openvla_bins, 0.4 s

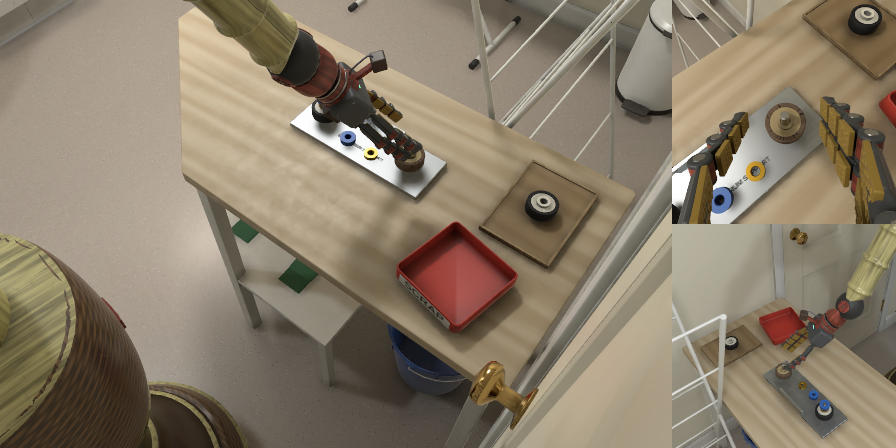R 116 -168 1082, 65 29 70, 23 81 -55, 76. Camera 926, -3 -56 -83

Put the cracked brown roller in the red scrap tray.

133 132 135 128 129 127 147
